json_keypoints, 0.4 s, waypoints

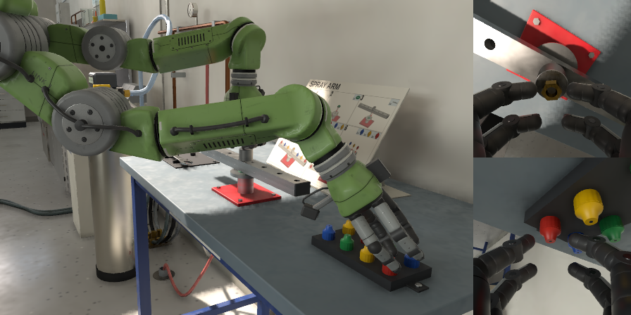R 577 -547 54, 45 -45 -77, 71 71 0, 35, tips 18 -25 146, 18 25 146, -18 26 147, -18 -26 147. L 566 -88 120, -1 0 -100, 47 -88 0, 26, tips 18 20 131, 18 -22 130, -18 -18 130, -18 18 131. Base. Camera 86 -923 328, 47 85 -23, 88 -48 1
{"right": {"points": [522.2, -492.6, 146.4, 557.4, -566.3, 54.3, 595.9, -527.6, 54.2], "thumb": [18.5, -25.3, 146.4], "index": [18.4, 25.3, 146.5], "middle": [-18.4, 25.6, 146.7], "ring": [-18.4, -25.5, 146.8]}, "left": {"points": [566.5, -87.9, 239.7, 576.5, -108.3, 119.6, 554.8, -67.4, 119.8], "thumb": [18.3, 20.3, 130.8], "index": [18.4, -22.0, 130.4], "middle": [-18.4, -17.9, 130.1], "ring": [-18.4, 17.8, 130.7]}, "base": [0.0, 0.0, 0.000]}

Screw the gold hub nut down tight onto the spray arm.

{"right": {"points": [522.4, -492.8, 146.1, 557.6, -566.5, 54.0, 596.1, -527.8, 53.9], "thumb": [18.4, -25.5, 146.5], "index": [18.4, 25.1, 146.7], "middle": [-18.4, 25.8, 146.7], "ring": [-18.4, -25.8, 146.9]}, "left": {"points": [579.9, -98.0, 239.6, 600.3, -100.6, 119.5, 558.3, -94.9, 119.7], "thumb": [18.3, 20.1, 130.8], "index": [18.4, -19.4, 130.4], "middle": [-18.4, -18.6, 130.1], "ring": [-18.4, 18.1, 130.6]}, "base": [0.1, 0.1, 0.000]}
